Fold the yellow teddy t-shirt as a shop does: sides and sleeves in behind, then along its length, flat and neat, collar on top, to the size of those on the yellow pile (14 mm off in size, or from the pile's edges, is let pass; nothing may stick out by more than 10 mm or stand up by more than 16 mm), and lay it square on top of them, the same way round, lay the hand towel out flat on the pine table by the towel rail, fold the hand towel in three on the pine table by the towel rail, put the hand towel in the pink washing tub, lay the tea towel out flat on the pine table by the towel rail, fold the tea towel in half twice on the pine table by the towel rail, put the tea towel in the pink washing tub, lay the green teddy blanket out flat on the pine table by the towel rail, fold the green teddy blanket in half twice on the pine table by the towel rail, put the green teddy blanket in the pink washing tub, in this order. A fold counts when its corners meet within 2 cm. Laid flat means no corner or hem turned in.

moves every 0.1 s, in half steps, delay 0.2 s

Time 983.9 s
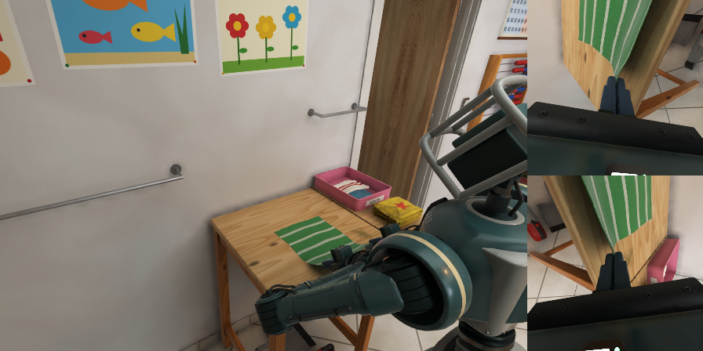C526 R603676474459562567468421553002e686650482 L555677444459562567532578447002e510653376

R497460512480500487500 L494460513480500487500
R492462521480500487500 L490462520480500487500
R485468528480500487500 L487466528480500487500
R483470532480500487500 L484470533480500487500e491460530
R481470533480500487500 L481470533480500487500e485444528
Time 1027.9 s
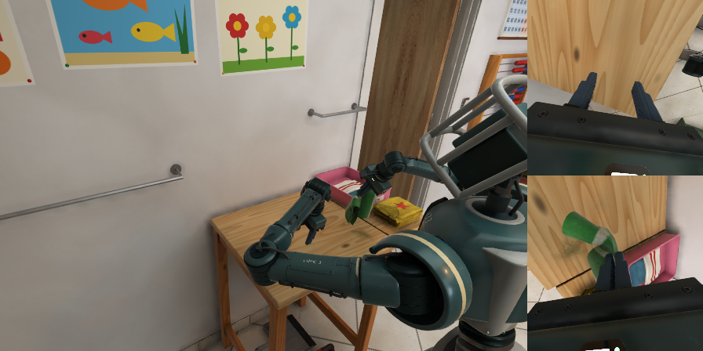C526 R601646516471583548457444571003e689622492 L537663461486597522550526417055e503627389

R528488576498500499500
R535496579
R539500581
R539502581
R538500578
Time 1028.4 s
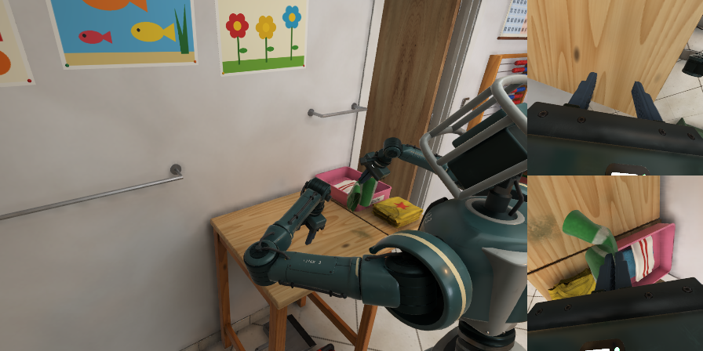C526 R608642536472585545456447572003e692620491 L537663461486597522550526417055e503627389

R538500578e498486503
R537500580e492488505
R536498575
R522500547500500500500
hold
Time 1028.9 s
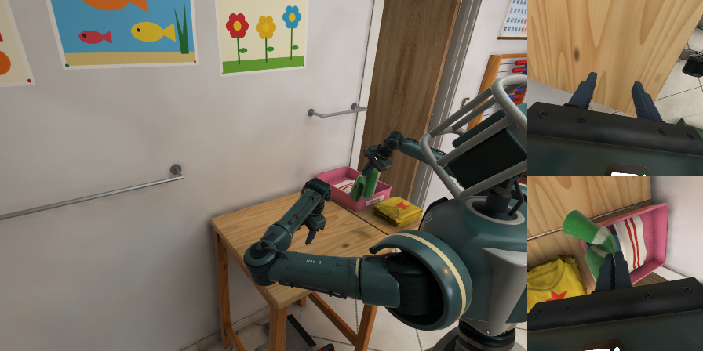C526 R619643558472585546456447572003e693618491 L537663461486597522550526417055e503627389

hold
hold
hold
hold
hold
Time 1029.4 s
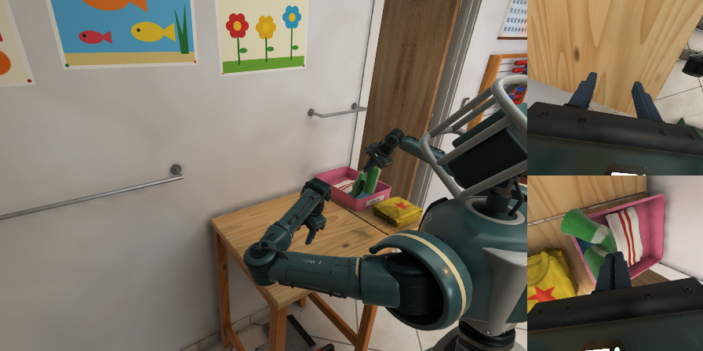C526 R622643564472585546456447572003e691618492 L537663461486597522550526417055e503627389

hold
hold
hold
hold
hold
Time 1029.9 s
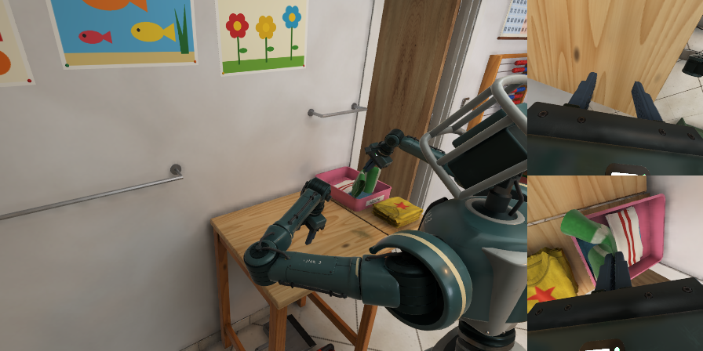C526 R622643564472585546456447572003e691618492 L537663461486597522550526417055e503627389

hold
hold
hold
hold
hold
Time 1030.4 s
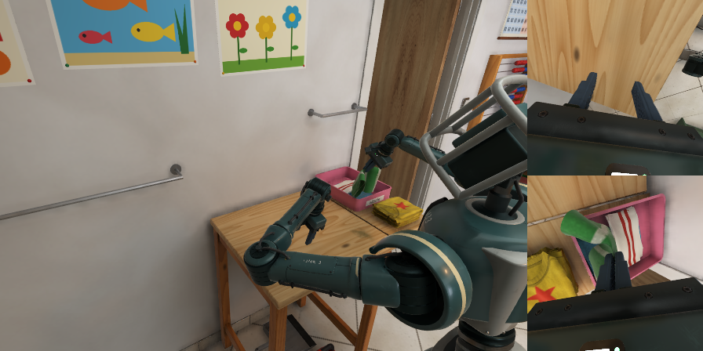C526 R622643564472585546456447572003e691618492 L537663461486597522550526417055e503627389

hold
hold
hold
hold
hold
